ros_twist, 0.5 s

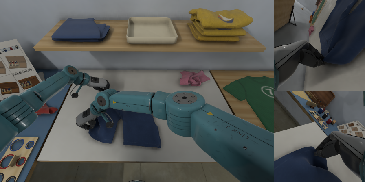R 385 225 35, 0 7 -100, -17 98 7, 0, tips 13 39 125, 18 52 126, 4 53 127. L 619 189 35, 28 -9 -96, -17 97 -14, 0, tips 14 -38 125, 23 -48 125, 5 -50 126. Base. Head 0 50. Camera 130 0 604, 65 0 -76, 0 -100 0

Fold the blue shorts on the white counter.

right_twist: {linear: {x: -0.051, y: 0.016, z: 0.061}, angular: {x: 0.00, y: 0.03, z: -0.05}}
right_gripper: {position: 0.000}
right_thumb: {thumb_x: 0.000, thumb_y: 0.000, thumb_z: 0.000}
right_index: {index_x: 0.000, index_y: 0.000, index_z: 0.000}
right_middle: {middle_x: 0.000, middle_y: 0.000, middle_z: 0.000}
left_twist: {linear: {x: -0.003, y: -0.009, z: 0.053}, angular: {x: 0.00, y: 0.01, z: 0.00}}
left_gripper: {position: 0.000}
left_thumb: {thumb_x: -0.002, thumb_y: 0.010, thumb_z: 0.004}
left_index: {index_x: -0.001, index_y: -0.006, index_z: 0.004}
left_middle: {middle_x: -0.002, middle_y: -0.004, middle_z: 0.002}
cmd_vel: {linear: {x: 0.000, y: 0.000}, angular: {z: 0.000}}
head: {pan: 0.00, tilt: 0.00}
